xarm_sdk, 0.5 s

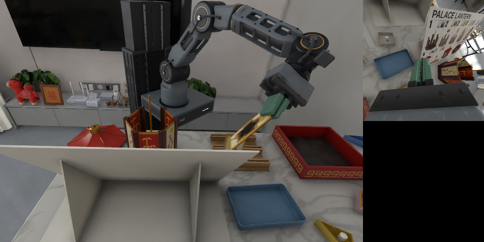R 611 -180 252, 10 -83 -55, -71 -45 54, 3. Base. Camera 744 -574 462, -61 56 -56, 66 75 4
arm.set_servo_cartesian([611.2, -179.7, 251.8, 135.5, -39.4, -26.0])
arm.set_gripper_position(29)
base.move(0.0, 0.0, 0.0)

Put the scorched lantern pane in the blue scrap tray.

arm.set_servo_cartesian([679.9, -180.0, 158.5, 131.4, -31.5, -5.3])
arm.set_gripper_position(1)
